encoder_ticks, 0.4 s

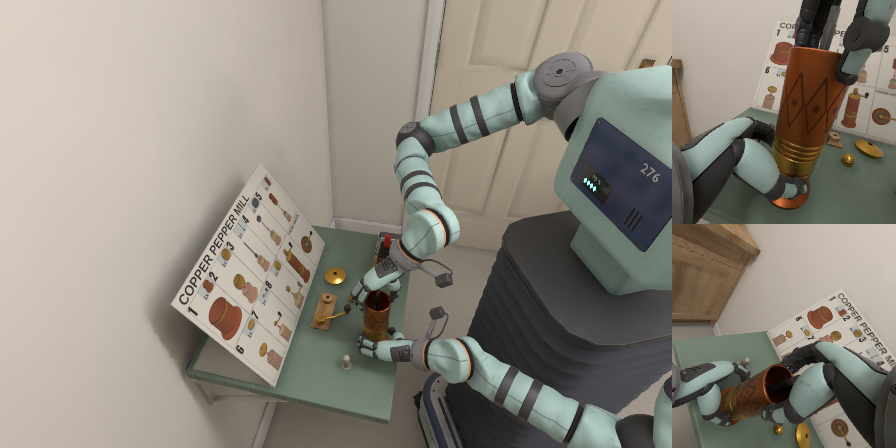R joints 54 32 -66 109 60 -108 115, 445 -43 1005, 0 0 -100, 100 0 0, 46, tips 9 10 104, 20 68 105, 5 69 105. L joints 20 18 -50 86 3 -28 107, 446 -39 889, 14 -81 -58, -99 -16 0, 47, tips 12 -10 104, 20 -69 105, 6 -69 105. Torso joints 389. Base. Camera 595 397 1686, -12 -70 -70, -98 20 -3
2667,2411,1301,3288,2725,824,3355,46,9,10,104,20,68,105,5,69,105,2271,2252,1475,3021,2088,1728,3269,47,12,-10,104,20,-69,105,6,-69,105,389,0,0,2048

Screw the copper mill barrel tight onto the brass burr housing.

2661,2365,1316,3261,2771,688,3512,31,17,40,97,18,52,102,5,53,101,2269,2251,1477,3023,2086,1725,3271,32,17,-47,93,18,-50,102,5,-50,100,389,0,0,2048
